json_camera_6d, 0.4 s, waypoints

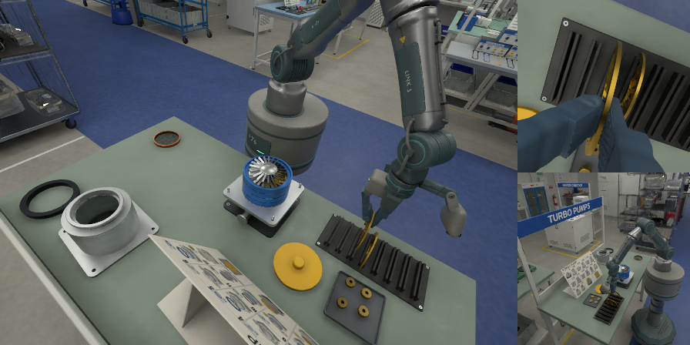R 307 130 651, -11 71 70, 85 43 -31, 3. Base. Camera 647, 10 -72 -69
{"arm": {"position": [0.307, 0.130, 0.651], "rotation": [0.518, -0.558, 0.648, 0.848, 0.430, -0.308], "gripper": 0.003}, "base": [0.000, 0.000, 0.000]}

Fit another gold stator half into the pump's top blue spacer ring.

{"arm": {"position": [0.295, 0.117, 0.644], "rotation": [0.257, -0.688, 0.679, 0.952, 0.301, -0.055], "gripper": 0.000}, "base": [0.000, 0.000, 0.000]}
